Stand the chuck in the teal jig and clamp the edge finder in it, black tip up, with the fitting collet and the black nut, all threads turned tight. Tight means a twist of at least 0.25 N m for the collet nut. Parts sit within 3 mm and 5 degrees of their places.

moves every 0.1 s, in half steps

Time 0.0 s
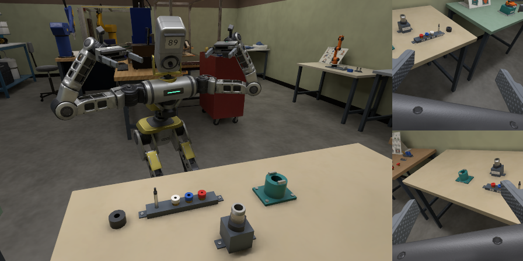C524 R439529468582522447445503416110e360577475 L525529524454529416413505550110e583577572

hold
B504500497
B514500488
B527499477
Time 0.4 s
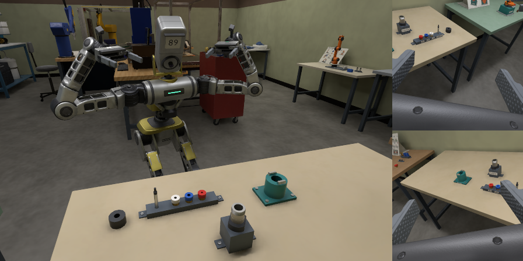C524 R438529465581522445443503418110e360577474 L526529520452529417414505552110e584577568

R501502496 B540499466
B550498458
B557498452
L498500498 B561497450
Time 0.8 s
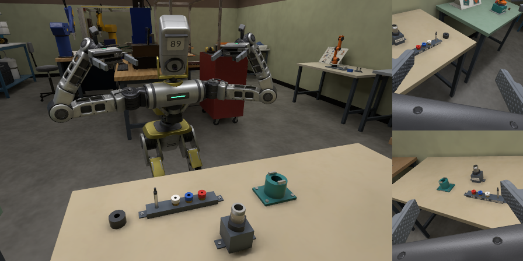C524 R436529448573522435433503426110e359577468 L530529490441529425422505563110e594577534

L498500498 B561497450
B557497452
B550498457
B541499465
